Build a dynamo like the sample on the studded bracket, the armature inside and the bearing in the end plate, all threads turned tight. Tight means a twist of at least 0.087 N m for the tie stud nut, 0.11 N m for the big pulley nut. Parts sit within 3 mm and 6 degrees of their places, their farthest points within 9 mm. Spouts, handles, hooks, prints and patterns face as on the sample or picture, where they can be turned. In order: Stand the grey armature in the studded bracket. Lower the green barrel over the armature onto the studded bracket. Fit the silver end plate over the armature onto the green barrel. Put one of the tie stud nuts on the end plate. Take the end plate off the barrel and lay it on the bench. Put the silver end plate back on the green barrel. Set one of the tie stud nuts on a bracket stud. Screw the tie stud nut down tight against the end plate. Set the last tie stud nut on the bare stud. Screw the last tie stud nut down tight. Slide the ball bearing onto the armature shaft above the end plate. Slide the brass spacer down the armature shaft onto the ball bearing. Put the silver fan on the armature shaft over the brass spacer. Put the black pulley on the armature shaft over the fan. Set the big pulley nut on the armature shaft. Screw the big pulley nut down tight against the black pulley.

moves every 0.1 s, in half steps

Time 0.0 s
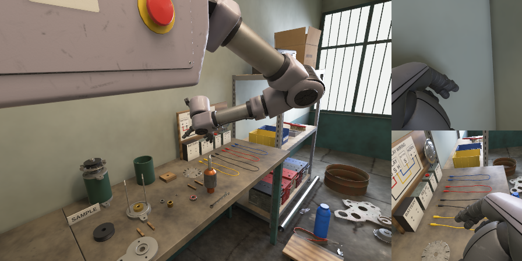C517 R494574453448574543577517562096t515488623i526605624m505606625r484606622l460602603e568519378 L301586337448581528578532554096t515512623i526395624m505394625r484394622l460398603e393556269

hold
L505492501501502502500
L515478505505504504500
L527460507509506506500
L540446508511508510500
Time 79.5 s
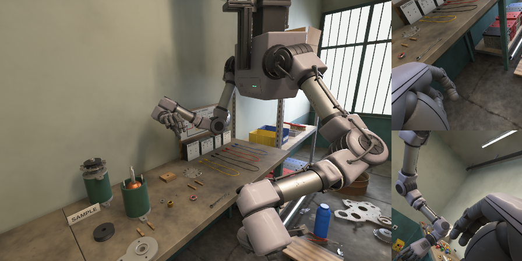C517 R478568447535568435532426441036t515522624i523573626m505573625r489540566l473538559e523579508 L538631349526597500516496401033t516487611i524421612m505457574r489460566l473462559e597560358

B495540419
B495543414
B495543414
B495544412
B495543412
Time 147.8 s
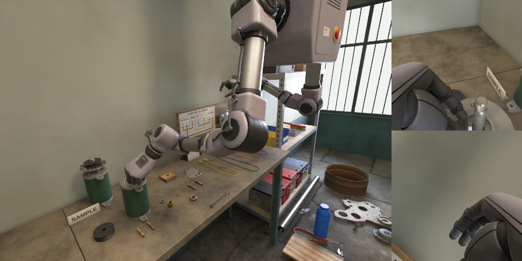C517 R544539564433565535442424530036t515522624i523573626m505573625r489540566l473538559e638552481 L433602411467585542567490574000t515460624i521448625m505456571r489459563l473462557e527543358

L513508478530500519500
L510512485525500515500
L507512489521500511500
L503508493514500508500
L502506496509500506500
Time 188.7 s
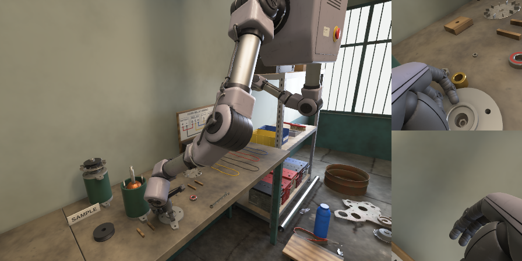C517 R544539564433565535442424530036t515522624i523573626m505573625r489540566l473538559e638552481 L465643408524597508548496412024t515480609i523427610m505456574r489460566l473462559e516540357

Lt502483495i499517493
Lm500500497r500500497l500500498
Lt503482495m500500497r500500497l500500498
Lm500500497l500500498
Lm500500497r500500497l500500498
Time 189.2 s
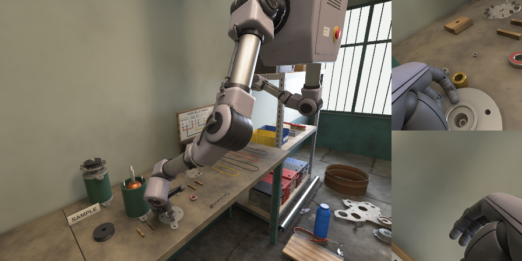C517 R544539564433565535442424530036t515522624i523573626m505573625r489540566l473538559e638552481 L465643408524597508548496412023t514480609i523427610m505456568r489460561l473462555e516540357

hold
Lm500500497r500499497l500499498
L500498500
L500492500m500500497r500499498l500499498
L501484502
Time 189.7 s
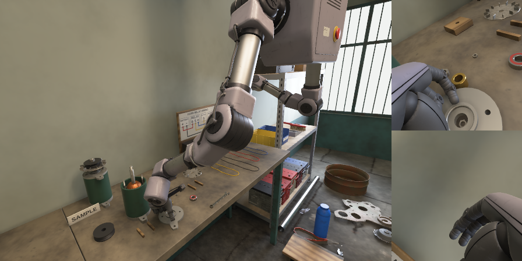C517 R544539564433565535442424530036t515522624i523573626m505573625r489540566l473538559e638552481 L465642408524597508548496412023t514480609i523427610m505456564r488459557l473461553e516540357

L500474500
L499460498t504482494m500499499r500499499l500499499
L497444502
L495430508500498500500
L494422518502496499500
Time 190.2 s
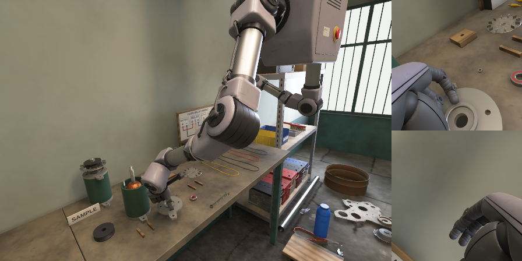C517 R544539564433565535442424530036t515522624i523573626m505573625r489540566l473538559e638552481 L464629409524597508549495413024t514480609i523427610m505455563r488458556l472460551e517534347

L492414528502494499500
L488408538500494500500
L485402544500492500500
L484400547500492500500
L485402549502490499500
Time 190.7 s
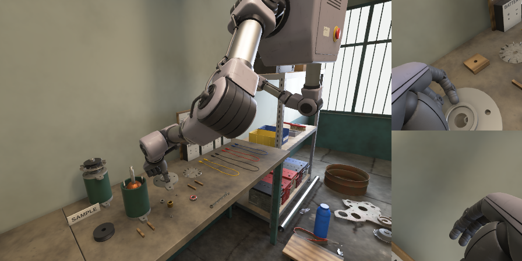C517 R544539564432565535442424530036t515522624i523573626m505573625r489540566l473538559e638552481 L461605419523597510554496416024t514480609i523427610m505455563r488458556l472460551e512524338

L483406545502490499500
L478410541500490500500
L468424529500492500500
L456444512500490500500
L443466495500490500500
